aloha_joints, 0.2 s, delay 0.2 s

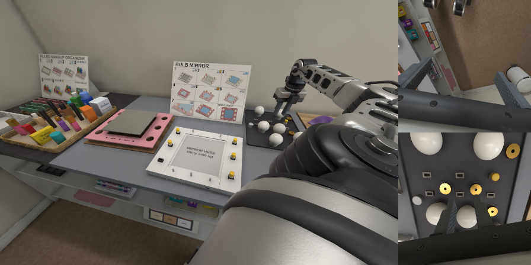R joints 102 107 -95 62 -96 88 2, 187 -745 92, 7 -7 -99, -73 -68 0, 30. L joints 147 47 -96 104 138 -113 65, 292 199 396, 0 0 -100, 0 100 0, 110. Torso joints 344. Base. Head -48 39. Camera 98 -63 428, 52 -57 -63, -74 -68 0
[2.557, 0.828, -1.678, 1.818, 2.409, -1.978, 1.135, 1.00, 1.774, 1.873, -1.659, 1.089, -1.673, 1.533, 0.039, 0.27, 0.344, 0.000, 0.000, 0.000, -0.830, 0.688]

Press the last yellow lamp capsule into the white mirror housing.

[2.557, 0.828, -1.678, 1.817, 2.409, -1.979, 1.135, 1.00, 1.753, 1.732, -1.657, 0.652, -1.664, 1.482, -0.018, 0.27, 0.344, 0.000, 0.000, 0.000, -0.829, 0.688]
